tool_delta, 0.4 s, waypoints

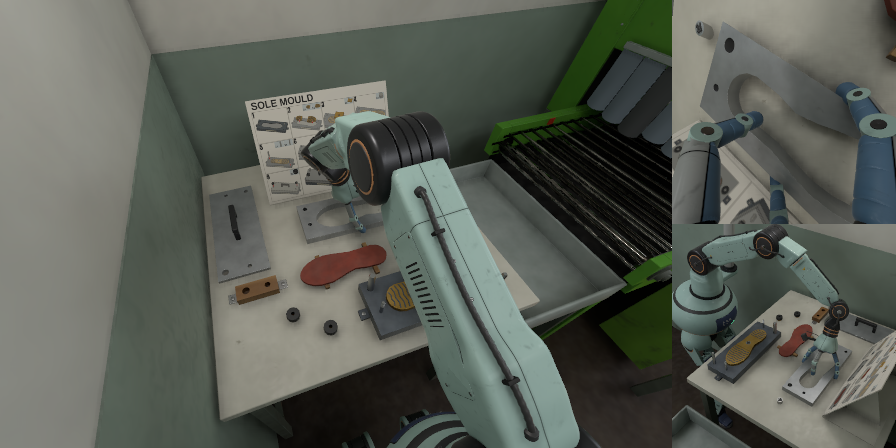R 76 648 616, 44 89 15, -85 46 -26, 109, tips 0 -35 147, 72 27 146, -70 27 147. Base. Head -19 50. Camera 1525, 0 76 65, 100 0 0

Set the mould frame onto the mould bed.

R500485475501499500486t500499500i455489504m546486502
